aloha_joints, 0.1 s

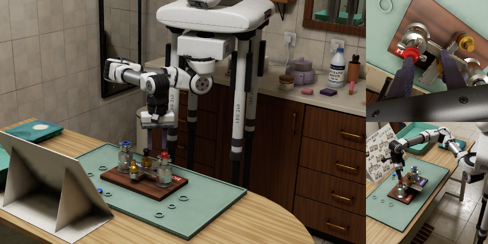R joints 53 100 -80 107 -77 96 24, 711 13 183, 0 0 -100, 51 -86 0, 38. Torso joints 608. Base. Camera 2271 661 935, -88 -31 -36, -35 94 3
[0.927, 1.752, -1.399, 1.862, -1.345, 1.680, 0.423, 0.34, 0.608, 0.000, 0.000, 0.000]

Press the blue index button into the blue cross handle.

[0.953, 1.739, -1.417, 1.766, -1.375, 1.686, 0.288, 0.37, 0.608, 0.000, 0.000, 0.000]
